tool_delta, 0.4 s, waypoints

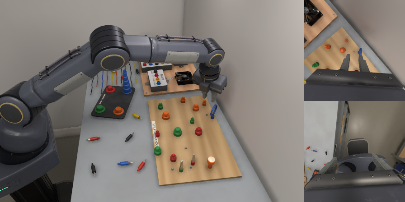R -433 347 240, 0 100 0, -90 0 -44, 110. L 204 556 676, 16 97 21, 78 1 -62, 26. Base. Camera 671, -2 64 76, 100 3 0

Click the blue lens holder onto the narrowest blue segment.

R499500500 L501525513500501499500 B500500500
